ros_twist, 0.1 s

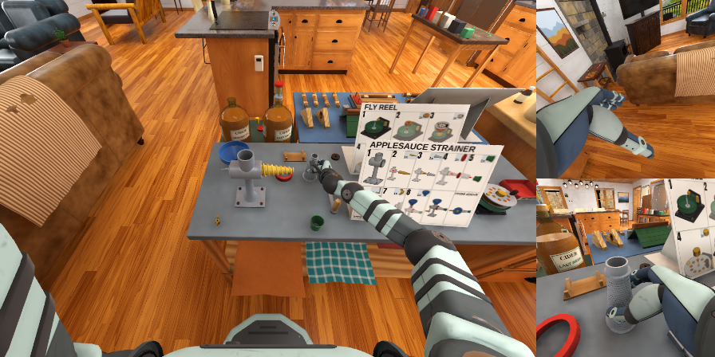R 710 -188 61, 56 53 -64, 69 -72 1, 40, tips 13 13 105, 20 64 106, 5 67 105, -8 34 56. L 407 444 571, 40 28 -87, 57 -82 0, 81, tips 13 10 103, 18 -89 104, 3 -89 105, -11 -90 102. Base. Head 0 50. Camera 132 -1 679, 64 0 -77, 0 -100 0

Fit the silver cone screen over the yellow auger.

right_twist: {linear: {x: 0.000, y: 0.000, z: 0.000}, angular: {x: 0.00, y: 0.00, z: 0.00}}
right_gripper: {position: 0.037}
right_thumb: {thumb_x: 0.000, thumb_y: 0.010, thumb_z: -0.005}
right_index: {index_x: 0.000, index_y: 0.000, index_z: 0.000}
right_middle: {middle_x: 0.003, middle_y: -0.023, middle_z: -0.005}
right_ring: {ring_x: 0.000, ring_y: 0.000, ring_z: 0.000}
left_twist: {linear: {x: 0.000, y: 0.000, z: 0.000}, angular: {x: 0.00, y: 0.00, z: 0.00}}
left_gripper: {position: 0.081}
left_thumb: {thumb_x: 0.000, thumb_y: 0.000, thumb_z: 0.000}
left_index: {index_x: 0.000, index_y: 0.000, index_z: 0.000}
left_middle: {middle_x: 0.000, middle_y: 0.000, middle_z: 0.000}
left_ring: {ring_x: 0.000, ring_y: 0.000, ring_z: 0.000}
cmd_vel: {linear: {x: 0.000, y: 0.000}, angular: {z: 0.00}}
head: {pan: 0.00, tilt: 0.00}
